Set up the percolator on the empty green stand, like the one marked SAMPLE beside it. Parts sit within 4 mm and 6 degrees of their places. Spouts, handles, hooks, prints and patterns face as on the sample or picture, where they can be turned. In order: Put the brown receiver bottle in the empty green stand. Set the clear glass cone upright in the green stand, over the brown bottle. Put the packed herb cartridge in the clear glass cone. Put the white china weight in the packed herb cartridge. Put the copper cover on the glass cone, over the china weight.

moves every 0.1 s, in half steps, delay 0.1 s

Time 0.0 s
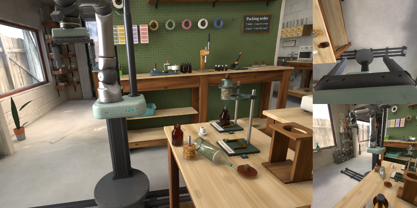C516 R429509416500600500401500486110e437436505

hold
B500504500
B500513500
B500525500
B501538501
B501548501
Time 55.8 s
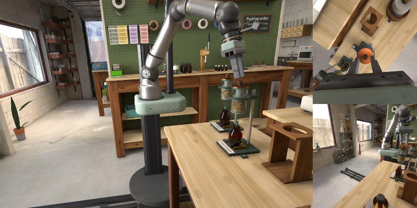C516 R579523416519597483433500426034e533446507

R462450558
R470466541
R484482520
R495492508
hold
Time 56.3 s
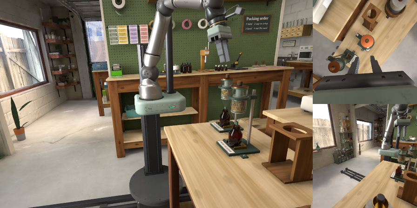C516 R570511427519597483433500426034e518438517

hold
hold
hold
hold
hold
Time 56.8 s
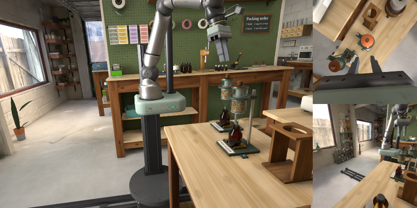C516 R570511428519597483433500426034e518438517

hold
hold
hold
hold
hold
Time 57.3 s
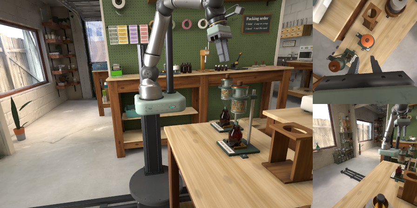C516 R570511428519597483433500426034e518438517

done
